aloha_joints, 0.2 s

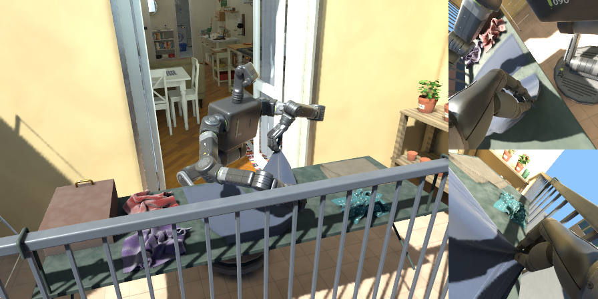R joints 79 47 -48 57 109 -70 -59, 661 -316 856, 16 26 -95, 51 80 30, 1, tips 16 34 124, 21 51 126, 3 49 126, -12 47 122, -28 49 110. L joints 99 20 -69 110 110 -84 -31, 347 -21 924, 7 12 -99, 54 83 13, 1, tips 14 -40 124, 22 -54 126, 5 -57 125, -13 -50 122, -27 -51 110. Torso joints 167. Base. Camera 1211 -1288 1623, -64 65 -42, 73 69 -4
[1.721, 0.358, -1.212, 1.914, 1.928, -1.474, -0.542, 0.01, 0.014, -0.040, 0.124, 0.022, -0.054, 0.126, 0.005, -0.057, 0.125, -0.013, -0.050, 0.122, -0.027, -0.051, 0.110, 1.372, 0.817, -0.846, 1.002, 1.900, -1.225, -1.026, 0.01, 0.016, 0.034, 0.124, 0.021, 0.051, 0.126, 0.003, 0.049, 0.126, -0.012, 0.047, 0.122, -0.028, 0.049, 0.110, 0.167, 0.000, 0.000, 0.000]

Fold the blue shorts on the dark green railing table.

[1.724, 0.354, -1.213, 1.918, 1.927, -1.472, -0.534, 0.00, 0.020, -0.076, 0.105, 0.019, -0.035, 0.117, 0.005, -0.046, 0.120, -0.013, -0.049, 0.121, -0.027, -0.051, 0.110, 1.369, 0.823, -0.844, 1.010, 1.903, -1.224, -1.026, 0.00, 0.019, 0.070, 0.107, 0.019, 0.029, 0.115, 0.005, 0.039, 0.120, -0.012, 0.047, 0.122, -0.028, 0.049, 0.109, 0.167, -0.010, -0.015, 0.010]
